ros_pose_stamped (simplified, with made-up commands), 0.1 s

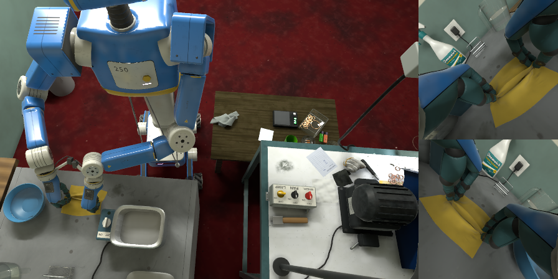R 494 -318 864, 1 6 -100, 100 -1 1, 0, tips 16 41 122, 21 55 124, 4 57 124. L 521 -200 869, 0 -6 -100, -97 23 -1, 0, tips 15 -39 125, 22 -51 126, 4 -51 125. Base. Camera 721 227 1981, -38 3 -92, 4 100 2
right_pose: {position: {x: 0.4936, y: -0.3180, z: 0.8639}, orientation: {x: -0.709, y: -0.705, z: -0.026, w: 0.018}}
right_gripper: {position: 0.0000}
right_thumb: {thumb_x: 0.0160, thumb_y: 0.0410, thumb_z: 0.1219}
right_index: {index_x: 0.0208, index_y: 0.0548, index_z: 0.1237}
right_middle: {middle_x: 0.0043, middle_y: 0.0567, middle_z: 0.1237}
left_pose: {position: {x: 0.5211, y: -0.2000, z: 0.8695}, orientation: {x: 0.622, y: -0.783, z: 0.021, w: 0.019}}
left_gripper: {position: 0.0000}
left_thumb: {thumb_x: 0.0145, thumb_y: -0.0394, thumb_z: 0.1251}
left_index: {index_x: 0.0215, index_y: -0.0507, index_z: 0.1258}
left_middle: {middle_x: 0.0043, middle_y: -0.0508, middle_z: 0.1253}
base: {forward: 0.0000, left: 0.0000, turn_left: 0.000}

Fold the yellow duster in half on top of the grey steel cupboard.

right_pose: {position: {x: 0.4947, y: -0.3179, z: 0.8702}, orientation: {x: -0.709, y: -0.705, z: -0.027, w: 0.018}}
right_thumb: {thumb_x: 0.0159, thumb_y: 0.0437, thumb_z: 0.1209}
right_index: {index_x: 0.0206, index_y: 0.0530, index_z: 0.1233}
right_middle: {middle_x: 0.0043, middle_y: 0.0559, middle_z: 0.1235}
left_pose: {position: {x: 0.5211, y: -0.2008, z: 0.8748}, orientation: {x: 0.615, y: -0.788, z: 0.020, w: 0.020}}
left_gripper: {position: 0.0003}
left_thumb: {thumb_x: 0.0160, thumb_y: -0.0534, thumb_z: 0.1203}
left_index: {index_x: 0.0203, index_y: -0.0414, index_z: 0.1227}
left_middle: {middle_x: 0.0046, middle_y: -0.0479, middle_z: 0.1239}
